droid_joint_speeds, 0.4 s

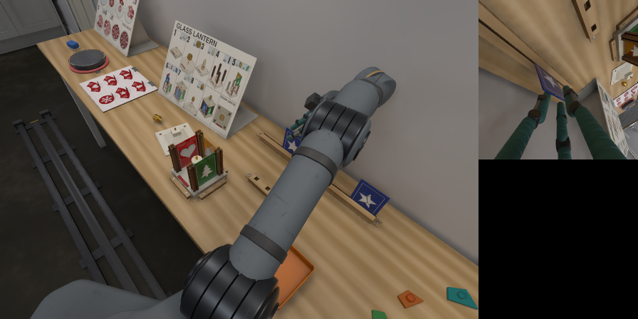R joints 47 -24 65 43 11 82 -113, 722 -182 910, 30 44 -85, -82 57 0, 30. Torso joints 730. Base. Camera 81 -139 1490, 64 14 -76, 24 -97 2

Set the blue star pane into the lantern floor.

[-0.03, 0.01, 0.05, -0.02, 0.01, -0.03, 0.00, 1.00, 0.000, 0.000, 0.000, 0.000]
